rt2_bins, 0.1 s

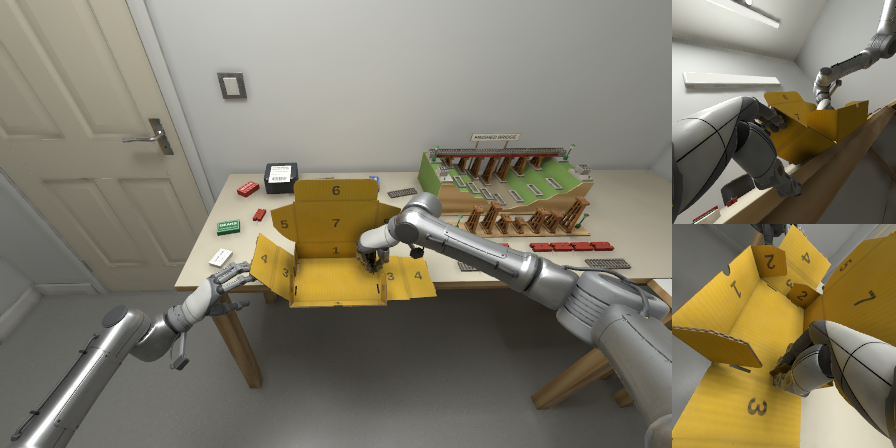R 647 -115 868, 5 -9 -99, 23 97 -7, 0, tips 17 40 134, 23 53 134, 6 55 135, -11 56 131. L 564 205 887, 51 -74 -43, -25 36 -90, 88, tips 10 1 134, 25 -101 136, 6 -105 135, -11 -103 131. Base. Camera 136 0 1480, 75 -2 -66, -2 -100 0

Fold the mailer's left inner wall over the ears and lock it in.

0 128 128 128 128 128 128 255 128 128 128 128 128 128 128 128 128 128 128 128 127 123 130 129 127 137 18 128 130 128 129 125 128 128 126 128 128 126 128 128 128 128
